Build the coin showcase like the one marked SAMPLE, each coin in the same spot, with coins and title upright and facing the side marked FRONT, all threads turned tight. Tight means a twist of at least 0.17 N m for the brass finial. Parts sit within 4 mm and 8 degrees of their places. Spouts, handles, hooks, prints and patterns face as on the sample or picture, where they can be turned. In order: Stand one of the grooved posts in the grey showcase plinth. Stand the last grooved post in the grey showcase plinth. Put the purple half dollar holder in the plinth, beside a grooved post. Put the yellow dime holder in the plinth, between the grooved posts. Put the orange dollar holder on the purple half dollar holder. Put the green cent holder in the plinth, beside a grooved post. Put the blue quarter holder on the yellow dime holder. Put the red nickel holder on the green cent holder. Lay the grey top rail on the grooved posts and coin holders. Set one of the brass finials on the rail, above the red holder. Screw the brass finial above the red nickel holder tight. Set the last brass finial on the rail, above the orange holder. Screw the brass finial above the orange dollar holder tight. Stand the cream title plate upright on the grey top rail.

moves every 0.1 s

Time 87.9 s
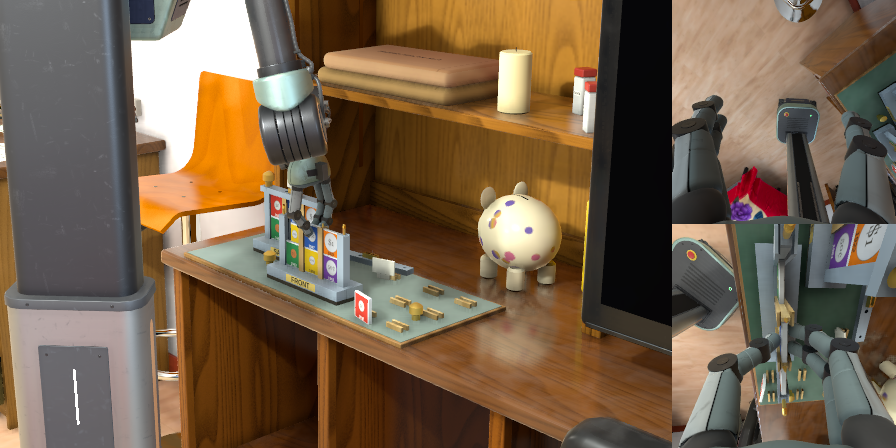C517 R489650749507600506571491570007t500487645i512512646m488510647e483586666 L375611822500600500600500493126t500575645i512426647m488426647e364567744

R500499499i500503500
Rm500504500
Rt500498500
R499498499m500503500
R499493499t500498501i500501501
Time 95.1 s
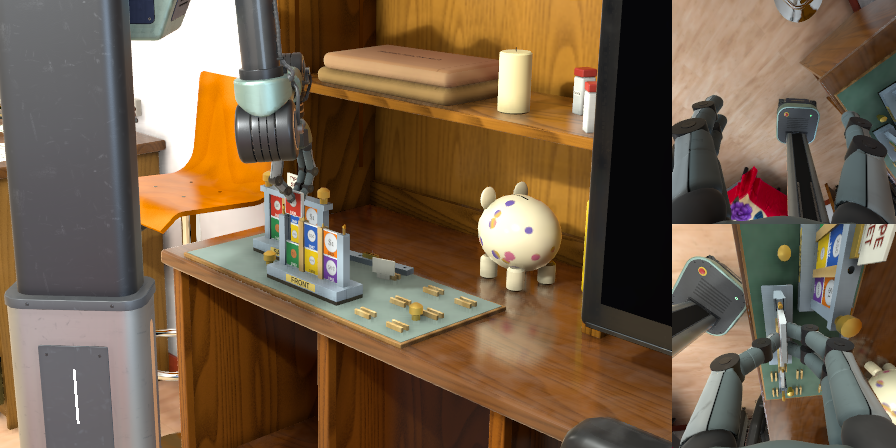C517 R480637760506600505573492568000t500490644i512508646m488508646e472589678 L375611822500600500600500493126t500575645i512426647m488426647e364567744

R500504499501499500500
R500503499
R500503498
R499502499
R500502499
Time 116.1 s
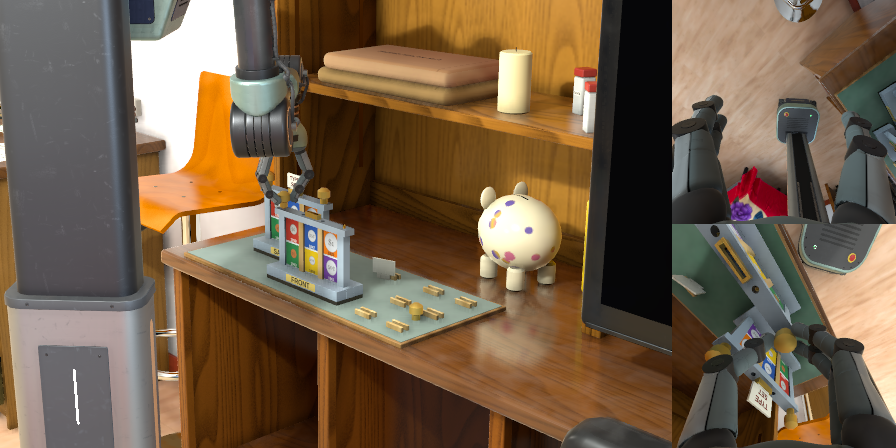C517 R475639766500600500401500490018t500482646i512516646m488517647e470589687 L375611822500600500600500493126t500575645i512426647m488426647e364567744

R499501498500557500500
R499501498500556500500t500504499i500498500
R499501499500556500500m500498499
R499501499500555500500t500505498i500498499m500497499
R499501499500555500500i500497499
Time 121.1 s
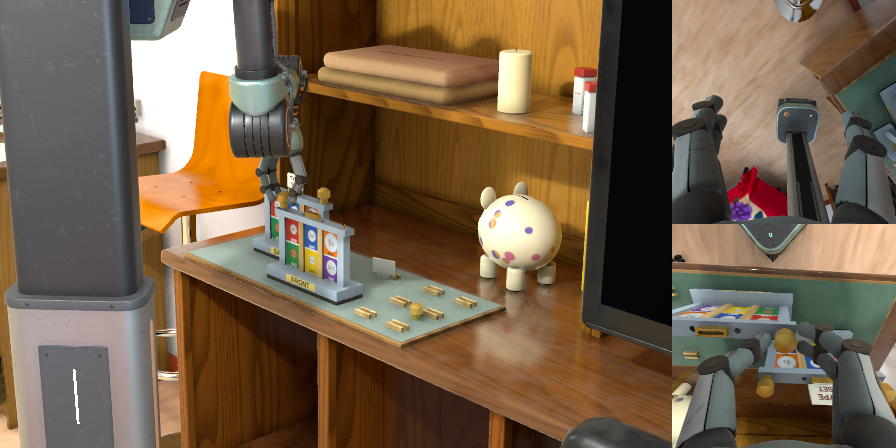C517 R474639766500600500421500561028t500477645i512522646m488522646e469589686 L375611822500600500600500493126t500575645i512426647m488426647e364567744

R500499500500443500500
R500499500500444500500
R500499499500444500500
R499499499500444500500
R499499499500445500500
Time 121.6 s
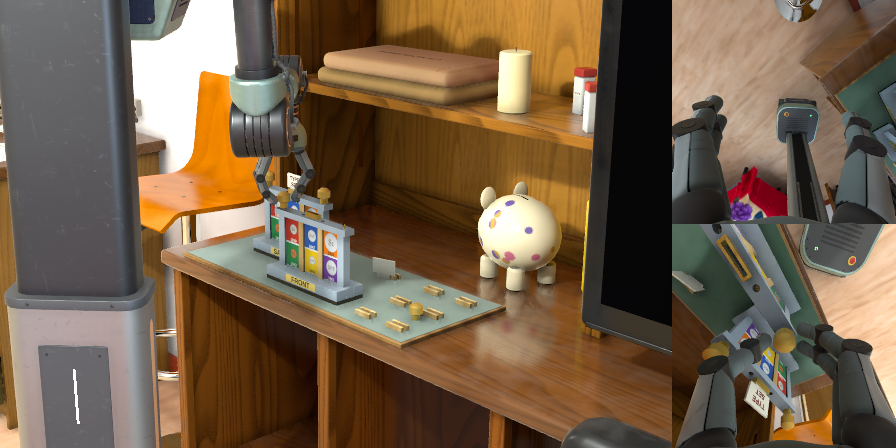C517 R474639766500600500403500476028t500477645i512522646m488522646e469589687 L375611822500600500600500493126t500575645i512426647m488426647e364567744

R499500499500444500500
R499499499500444500500t500504500i500497500m500497500
R499499499500445500500t500505500m500496500
R500499499500449500500t500505500i500496500
Rt500499500i500496501m500496501
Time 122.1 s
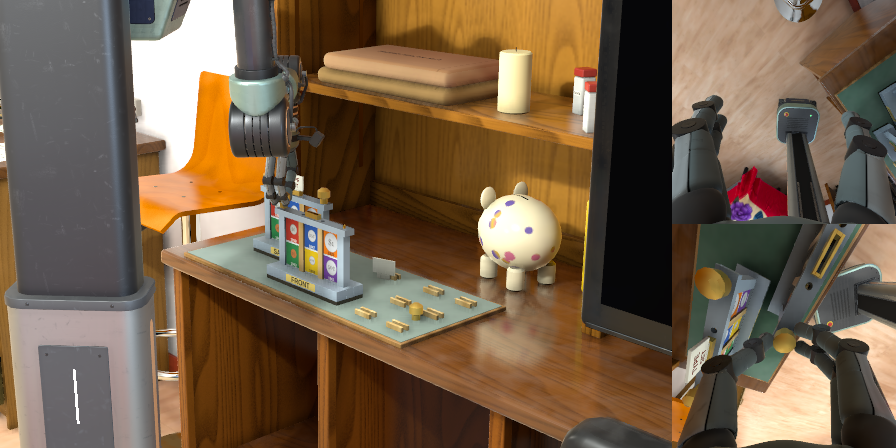C517 R474639766500600500465500406022t500480646i512519646m488519646e469589687 L375611822500600500600500493126t500575645i512426647m488426647e364567744

R499499499500501500500t500504499i500499500m500499500
R499500499500529500500t500512496i500494498m500493498
R499500499501548500500t500519492i500489495m500488495
R500501498500557500500
R499501497500560500500t500516493i500489496m500489496
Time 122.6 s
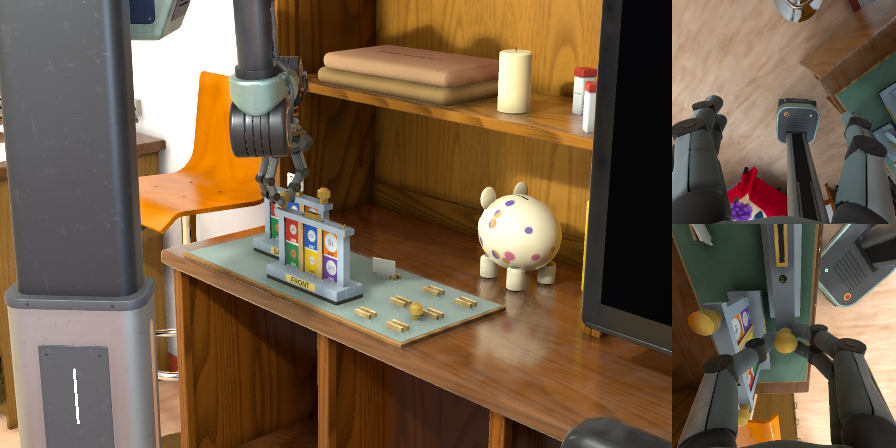C517 R474639766500600500418500442016t500484645i512516645m488516646e469589687 L375611822500600500600500493126t500575645i512426647m488426647e364567744

R499500498500559500500t500515494i500490497
R499500498500559500500t500516494
R499500498500560500500
R499500498500560500500
R498500498500558500500
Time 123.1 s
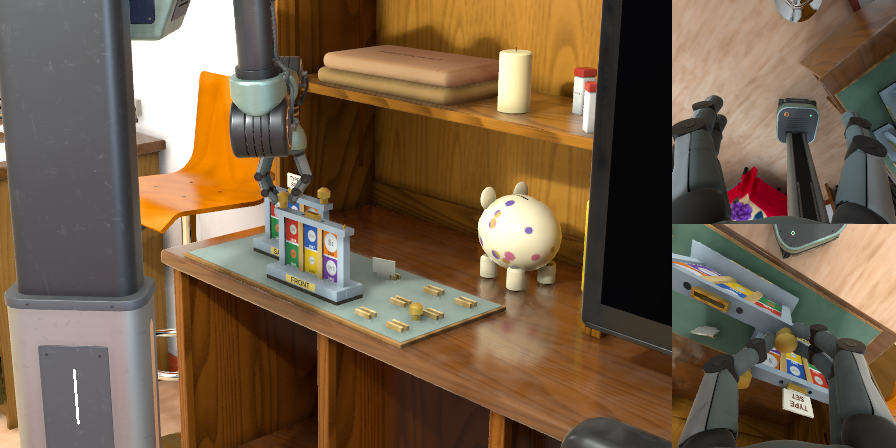C517 R475639766500600500409500542016t500484645i512516646m488516646e469589687 L375611822500600500600500493126t500575645i512426647m488426647e364567744

R498500499500559500500t500514494i500491497m500491497
R498500499500559500500t500513495
R498500499500560500500i500492497m500492497
R498500500500560500500
R499500500500558500500t500512495
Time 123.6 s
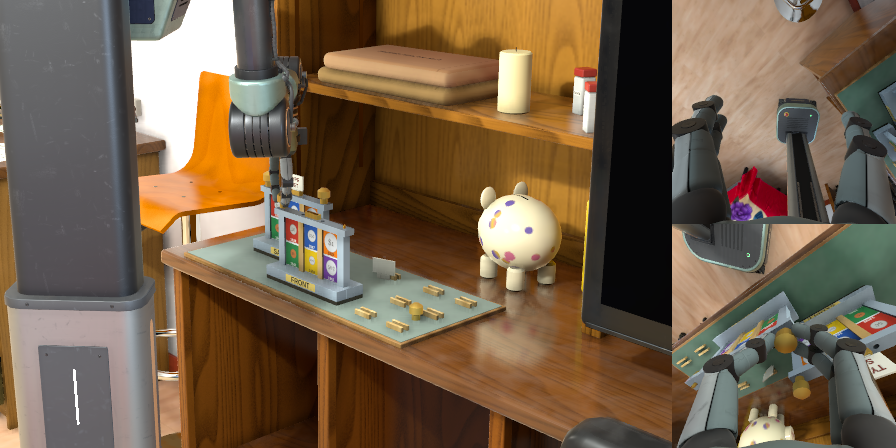C517 R474639765500600499490501600016t500483645i512516645m488516646e469589687 L375611822500600500600500493126t500575645i512426647m488426647e364567744

R499500500501558500500i500492498
R499500500501558500500
R499500500500560500500t500513495
R499500500500559500500
R500500500500559500500
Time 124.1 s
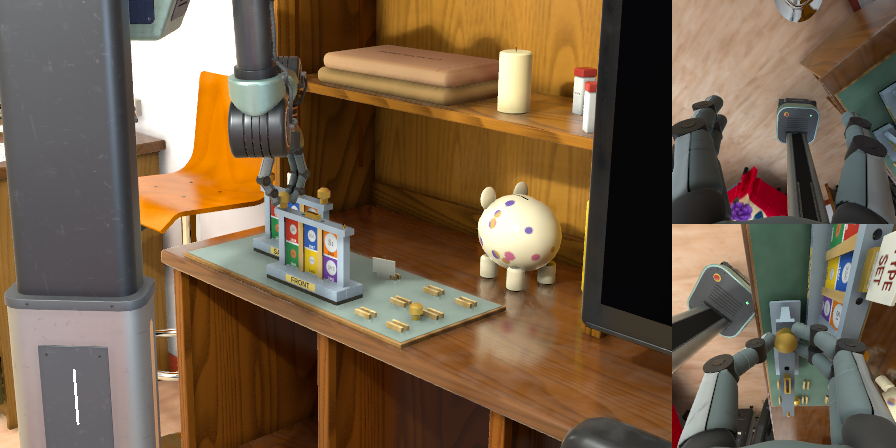C517 R474639765500600500574501567016t500483645i512516646m488516646e469589686 L375611822500600500600500493126t500575645i512426647m488426647e364567744

R500500500500558499500
R500500500500559499500
R500500500500559500500
R501500500500559500500
R501500500500558500500
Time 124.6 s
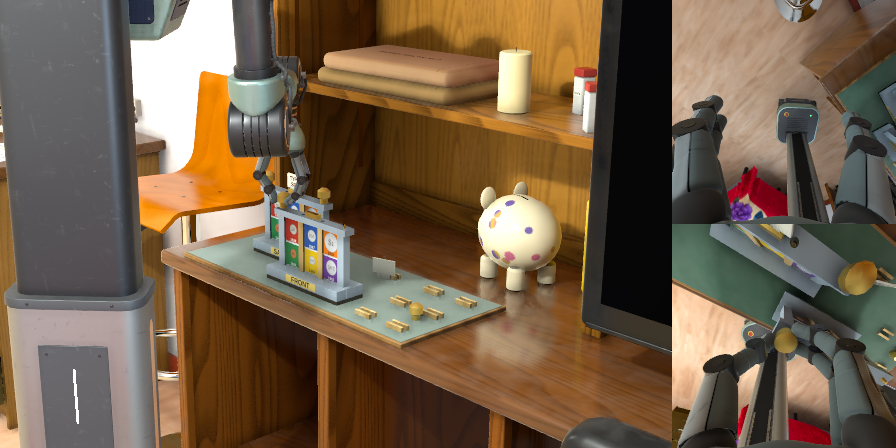C517 R474639766500600500592500460016t500483645i512516646m488516646e469589687 L375611822500600500600500493126t500575645i512426647m488426647e364567744

R501500499500558500500
R501500499500559500500t500509497i500494498m500494498
R501500499500559500500t500503499i500498499m500498499
R501500499500556500500t500499500i500501500m500501500
R501500498500536500500t500498500i500502500m500502500
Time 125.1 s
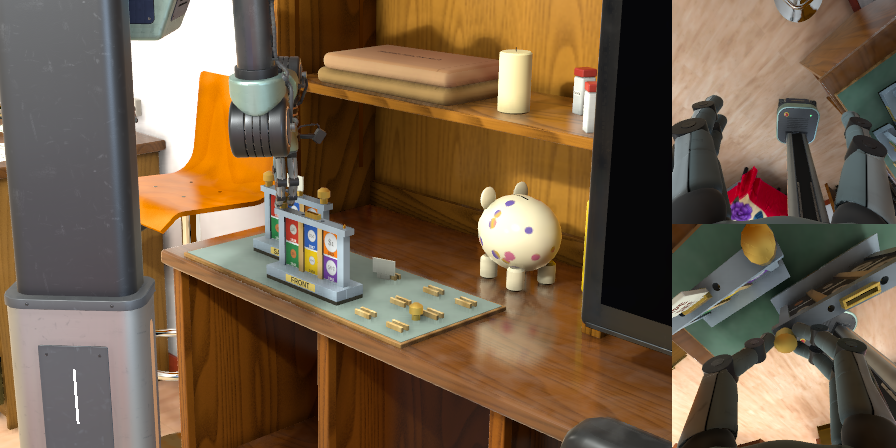C517 R474639766500600500524500403018t500482645i512517646m488517646e469589687 L375611822500600500600500493126t500575645i512426647m488426647e364567744

Rt500497500i500503500m500503500
Rt500497500i500504500m500503500
R500499499500500499500i500502500
hold
R499499500500500500500t500499500i500501500
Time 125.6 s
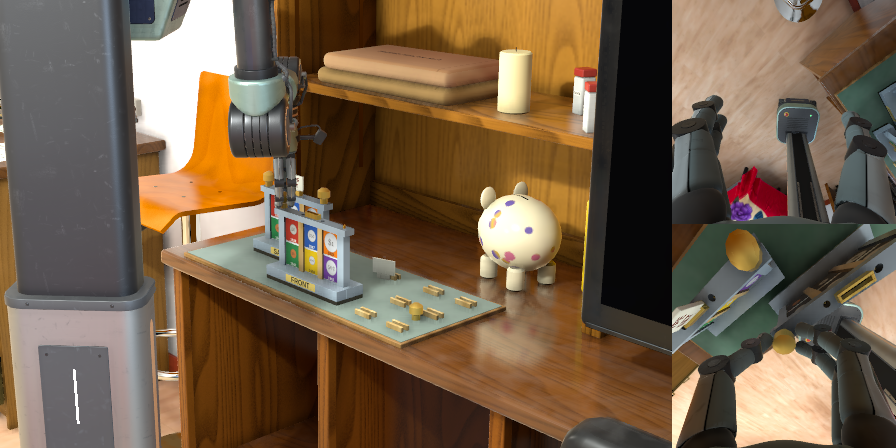C517 R474639766500600500512500401025t500478645i512520646m488520646e469589687 L375611822500600500600500493126t500575645i512426647m488426647e364567744

Rt500499500m500501501
Rt500499500i500501501m500502501
R499499499500496500500t500499500i500501501
R499498499500478500500
R499498498500458500500
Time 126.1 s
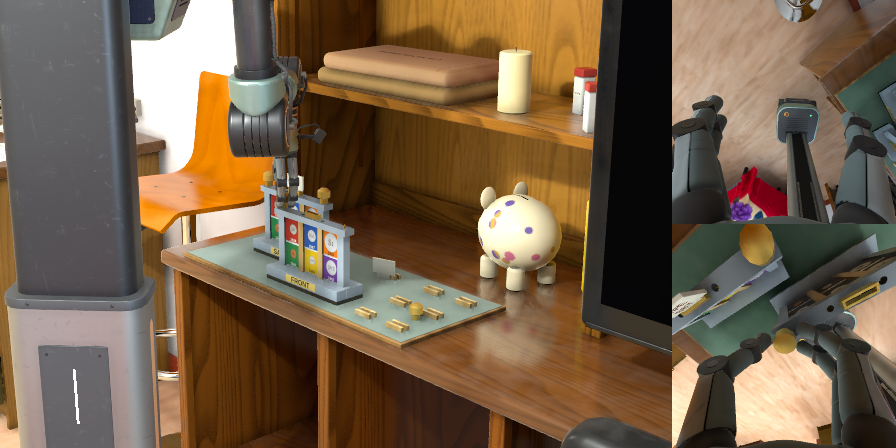C517 R474639766500600500531500405028t500477645i512522647m488522647e469589687 L375611822500600500600500493126t500575645i512426647m488426647e364567744

R499498498500447500500
R499498498500445500500
R499498499500445500500
R499499499500444500500
R499499499500443500500
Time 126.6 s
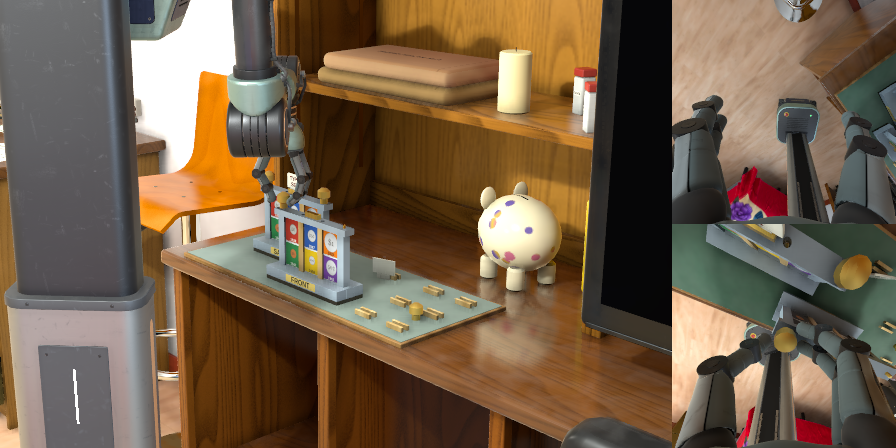C517 R474639766500600500596500473028t500477645i512522647m488522647e468589687 L375611822500600500600500493126t500575645i512426647m488426647e364567744

R500499498500444501500
R500499498500444501500
R500499498500445500500
R500499499501445500500
R500499499500444500500
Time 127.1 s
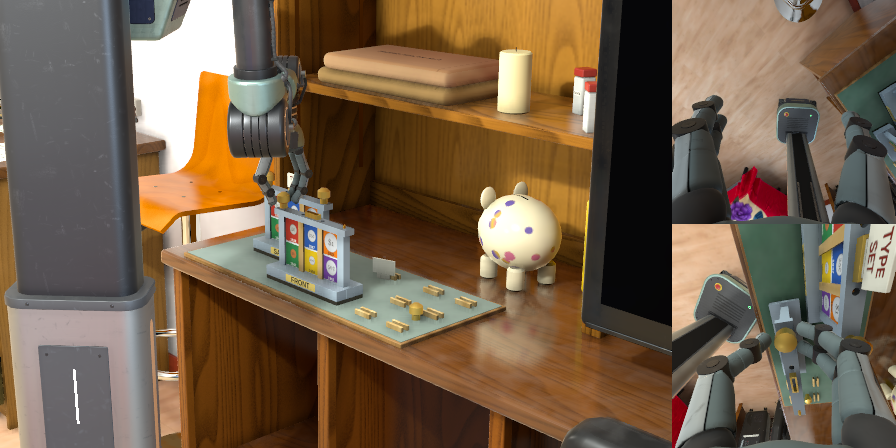C517 R474639766500600500576500565028t500477645i512522647m488522647e468589686 L375611822500600500600500493126t500575645i512426647m488426647e364567744

R500499499500443500500
R499499499500444500500
R500499499500443500500
R500499499500445500500
R500499499500444500500
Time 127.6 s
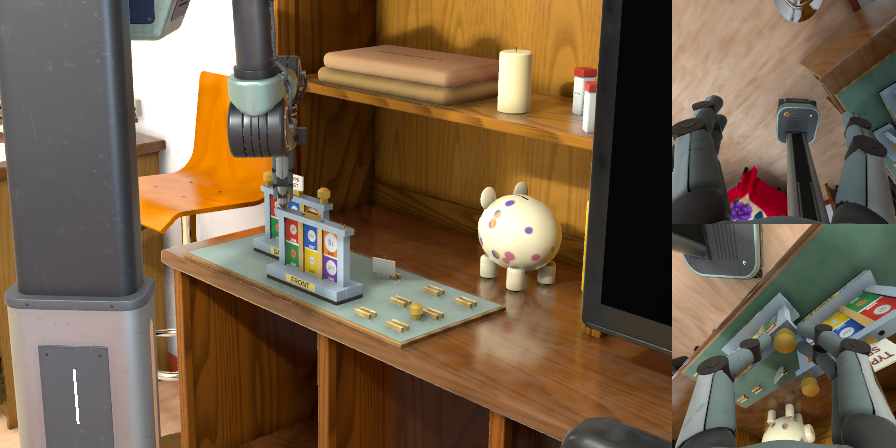C517 R474639766500600500487500599028t500477645i512522647m488522647e468589686 L375611822500600500600500493126t500575645i512426647m488426647e364567744

R500499499500444500500
R500499499500443500500
R500499499500444500500
R500500499500445500500
R500500499500444500500
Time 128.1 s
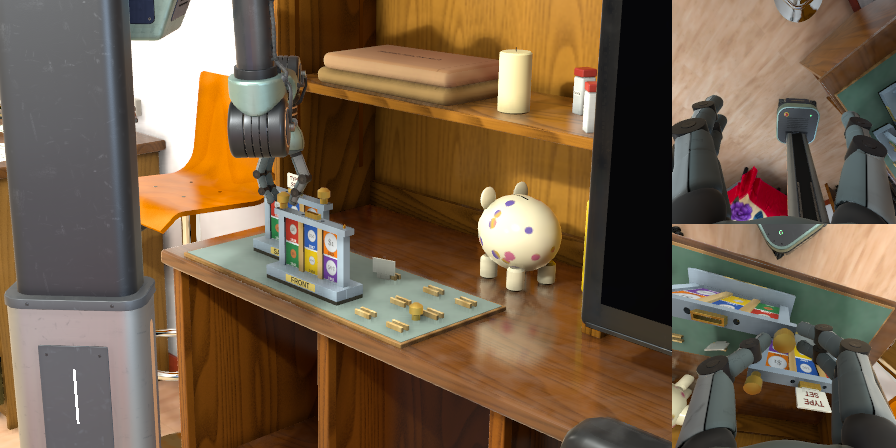C517 R474639766500600500415500552028t500477645i512522647m488522647e469589686 L375611822500600500600500493126t500575645i512426647m488426647e364567744

R500499499500444500500
R500499500500445500500
R500499500500444500500
R499499500500444500500
R499499499500443500500
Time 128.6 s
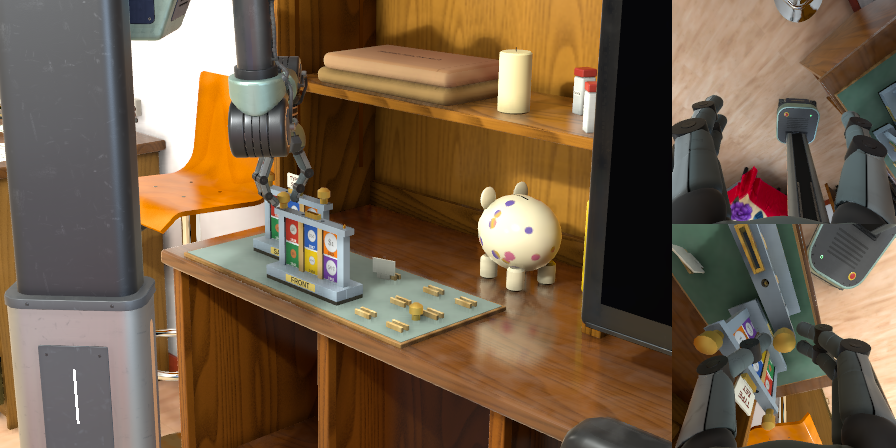C517 R474639766500600500414500449028t500477645i512522647m488522647e469589687 L375611822500600500600500493126t500575645i512426647m488426647e364567744

R499499499500443500500t500504500i500495500m500495500
R500499499500443500500t500505500
R500499499500449500500t500505500i500495500m500495500
Rt500503499i500497499m500498499
R499499499500501500500t500510496i500493497m500493497
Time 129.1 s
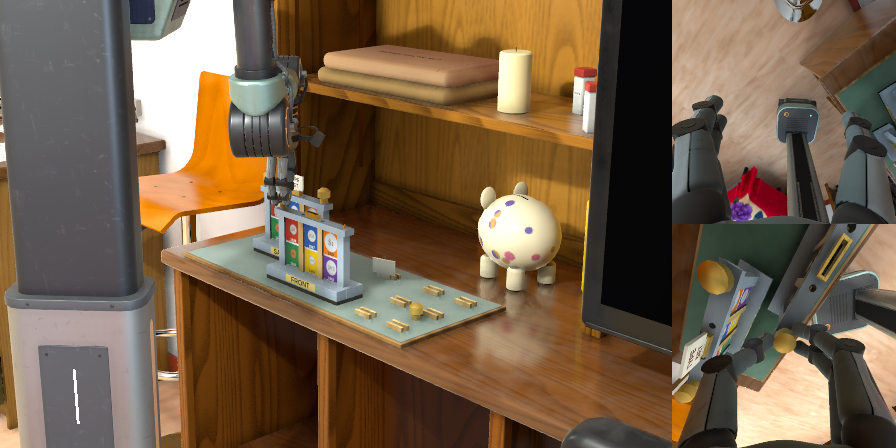C517 R474639766500600500471500404019t500481645i512517646m488517646e469589687 L375611822500600500600500493126t500575645i512426647m488426647e364567744

R499500499500529500500
R499500499500548500500t500511495i500493497m500492497
R499500498500556500500t500514494i500491496m500490496
R499500498500559500500t500516493i500489496m500488496
R499500498500558500500t500518492i500488495m500487495
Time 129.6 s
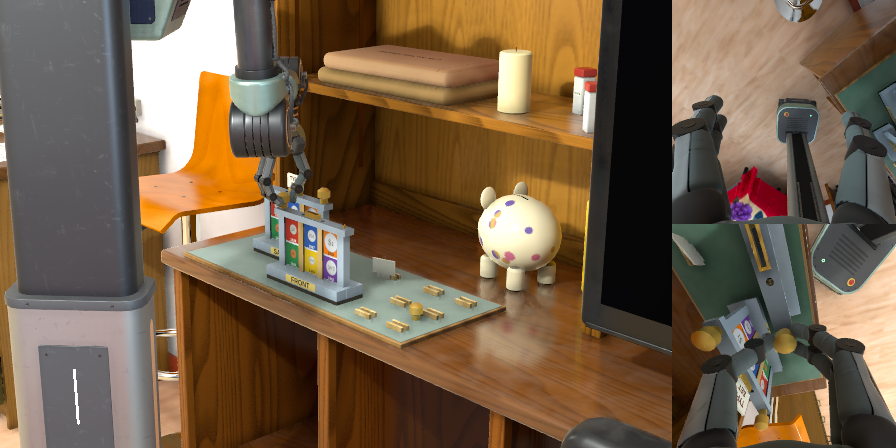C517 R474639766500600500413500451016t500483644i512515645m488515645e469589687 L375611822500600500600500493126t500575645i512426647m488426647e364567744

R499500498500559500500i500488495
R499500498500558500500t500520491i500486495m500486495
R499500498500560500500
R499500499500559500500
R499500499500559500500
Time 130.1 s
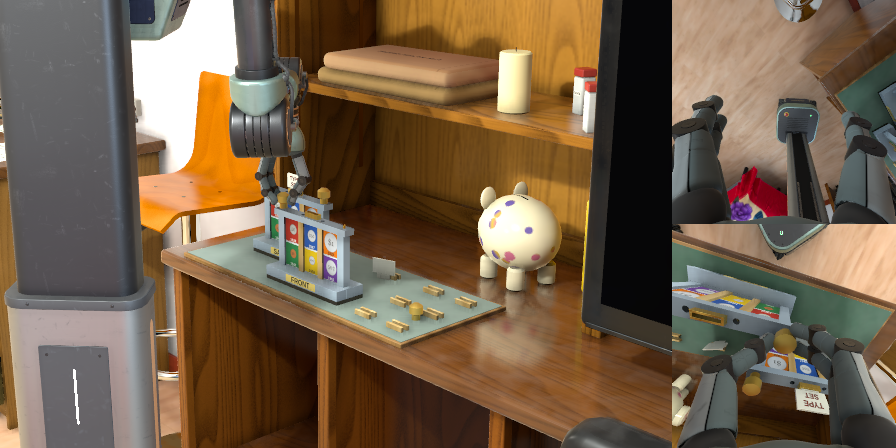C517 R474640766500600500419500559015t500483644i512514645m488515645e469589686 L375611822500600500600500493126t500575645i512426647m488426647e364567744

R499499499500559500500t500519492i500487495
R499500499500559500500
R499500499500559500500
R499499499500559499500t500517493i500488496m500488496
R499499499500559499500
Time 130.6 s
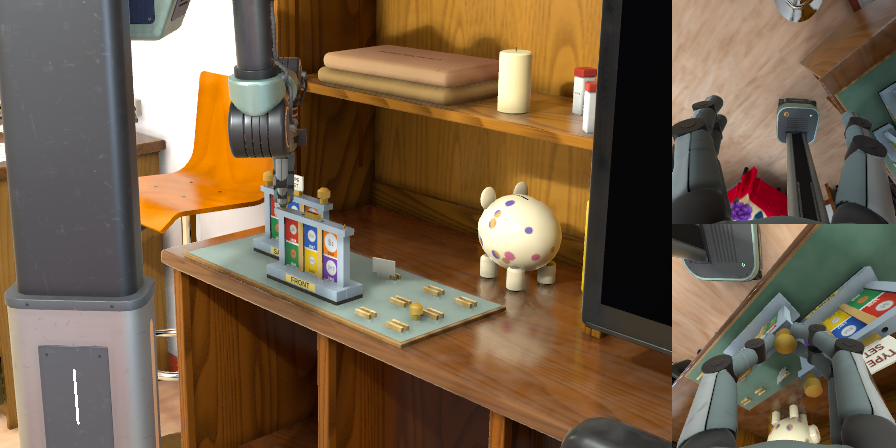C517 R474639765500600500511500599015t500483644i512515646m488515646e469589686 L375611822500600500600500493126t500575645i512426647m488426647e364567744

R499500499500559500500
R499500499500559500500t500516494i500489496
R499500499500559500500t500515494m500489496
R499500499500559500500
R500500499500559500500t500514494i500490496
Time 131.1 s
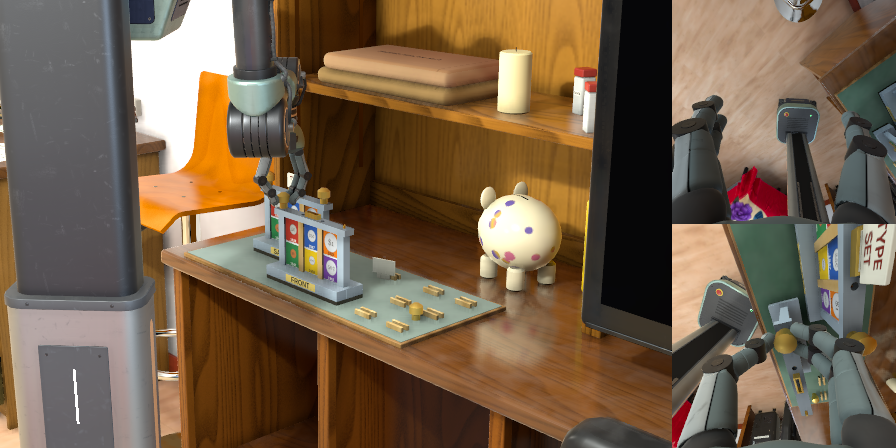C517 R474640766500600500591500541015t500483645i512515646m488516646e468589686 L375611822500600500600500493126t500575645i512426647m488426647e364567744

R500500499500559500500t500513495i500491497m500490497
R500500499500559500500
R500500499500559500500t500512495
R500500499500558500500m500491497
R500500499500559500500
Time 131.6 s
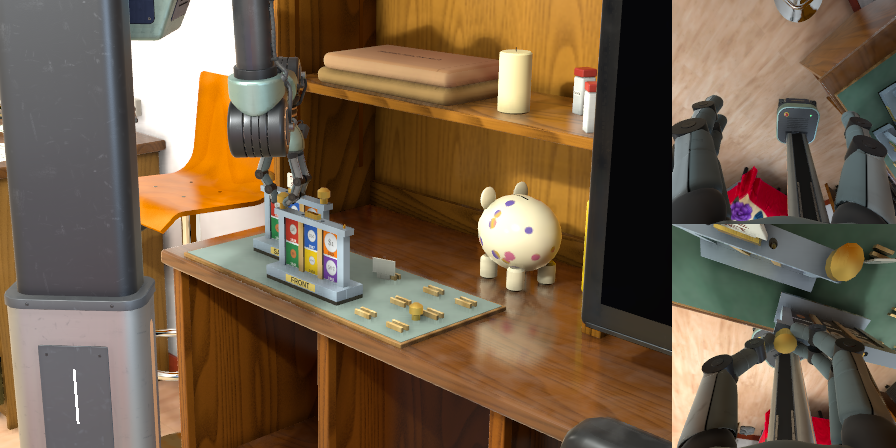C517 R474640766500600500582500443016t500483645i512515646m488516646e468589687 L375611822500600500600500493126t500575645i512426647m488426647e364567744

R500500498500558500500t500509497i500494498m500493498
R500499498500560500500t500503499i500498499m500498499
R500500498500556500500t500499500i500501500m500501500
R499500499500536500500t500498500i500502500m500502500
Rt500497500i500504500m500504500
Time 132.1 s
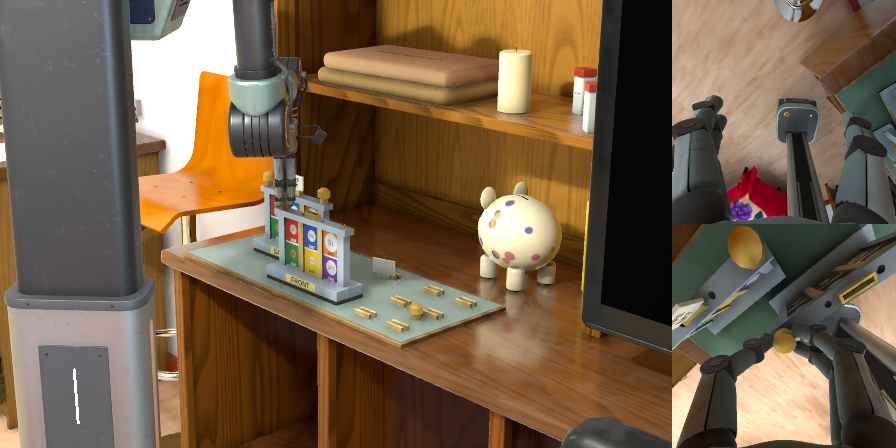C517 R474640766500600500512500401020t500480645i512516646m488517646e469589687 L375611822500600500600500493126t500575645i512426647m488426647e364567744

R499499499
hold
R500499499500496500500i500502500m500502500
R500498499500478500500t500499500i500502500m500502500
R500498499500458500500
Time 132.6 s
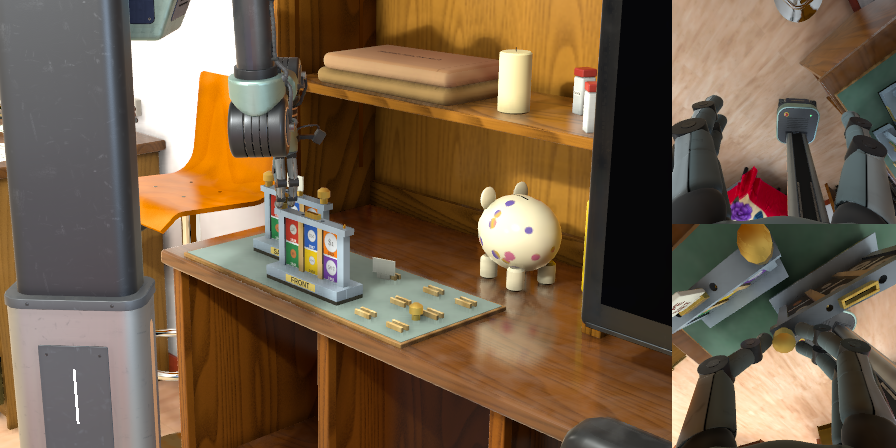C517 R474640766500600499523500403025t500478645i512520646m488521646e469589687 L375611822500600500600500493126t500575645i512426647m488426647e364567744

R499498499501447500500i500502501
R499498499501445500500
R499499499500444500500
R499499499500443500500t500499500
R499499499500444500500
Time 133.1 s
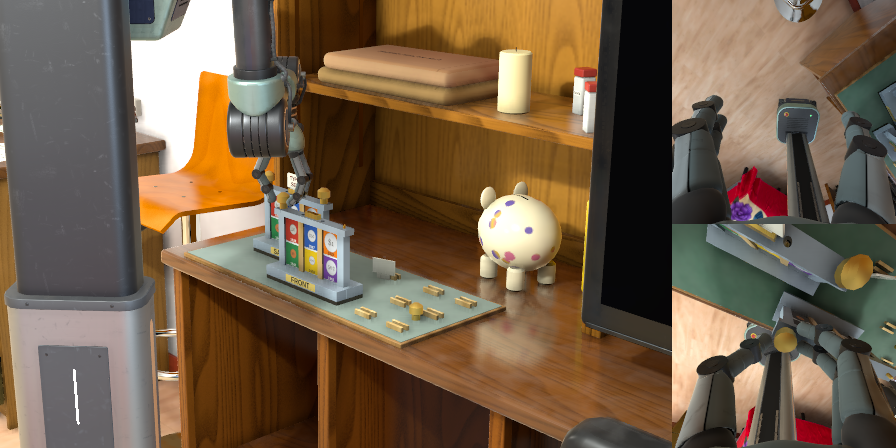C517 R474639766500600500596500473028t500477645i512522647m488521646e468589687 L375611822500600500600500493126t500575645i512426647m488426647e364567744

R500499498500444500500
R500499498500444500500
R500499498500444500500
R500499499500444500500
R500499499500445500500
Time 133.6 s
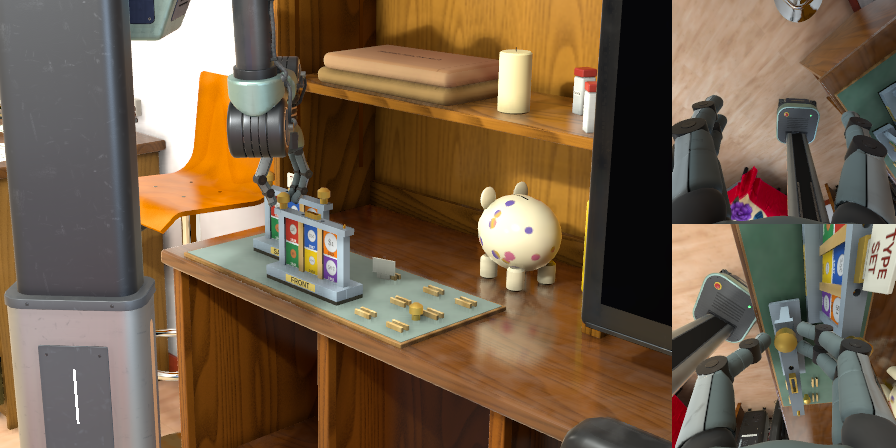C517 R474639766500600500575500566028t500477645i512522647m488521646e468589686 L375611822500600500600500493126t500575645i512426647m488426647e364567744

R500499499500445500500
R500499499500445500500
R500499499500444500500
R500499499500443500500
R500499499500444500500
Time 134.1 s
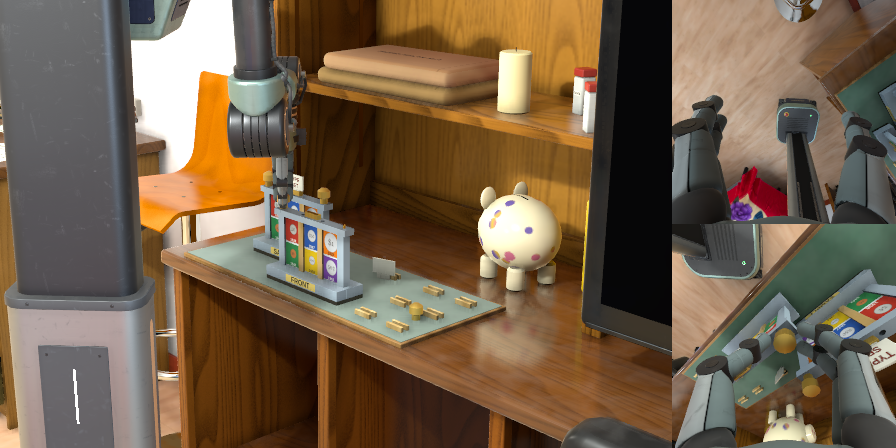C517 R474639766500600500488500599028t500477645i512522647m488521646e468589686 L375611822500600500600500493126t500575645i512426647m488426647e364567744

R500499499500444500500
R500499499500443500500
R500499499500443500500
R500499499500443500500
R500499499500444500500
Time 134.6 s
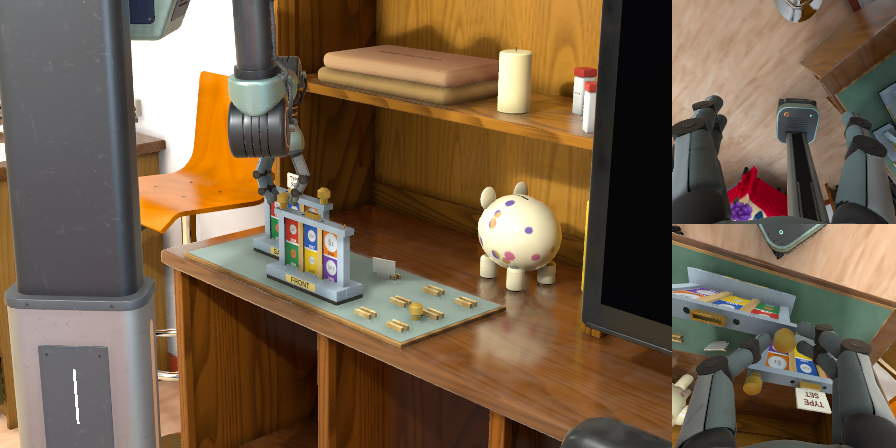C517 R474639766500600500410500543028t500477645i512522647m488521646e469589686 L375611822500600500600500493126t500575645i512426647m488426647e364567744

R500499499500444500500
R500499499500445500500
R499499500500445500500
R499499500500444500500
R499499500500444500500
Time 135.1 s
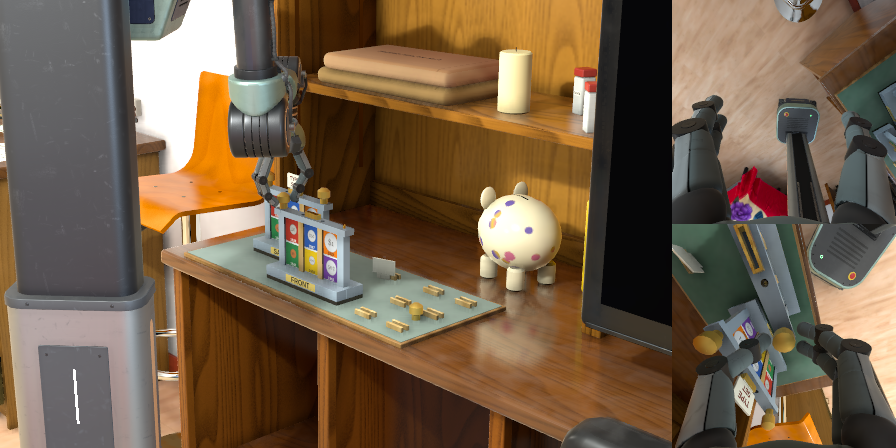C517 R474639766500600500414500449028t500477645i512522647m488521646e469589687 L375611822500600500600500493126t500575645i512426647m488426647e364567744

R500499499500443500500t500503500i500496500m500497500
R500499499500443500500t500504500i500495500m500496500
R499500499500448500500i500495500
R499500499t500500501i500499500m500501500
R499499499500500500500t500507498i500495498m500496499
